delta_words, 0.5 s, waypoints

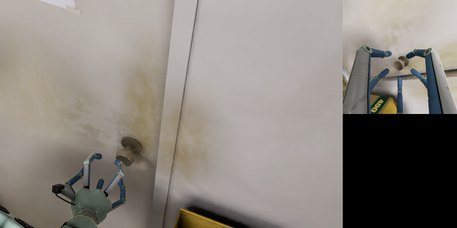R -74 1301 745, 15 42 89, 99 -14 -10, 73, tips 0 -49 191, 38 -12 190, 24 32 190, -24 32 190, -38 -12 190. Camera 2437, 6 81 58, 100 -8 0

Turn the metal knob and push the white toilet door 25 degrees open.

R right 30 down 40 away 40 tipnear 3 cw 9 tipleft 3 open 15t500498501i510497501m506508501r494508501l490497501
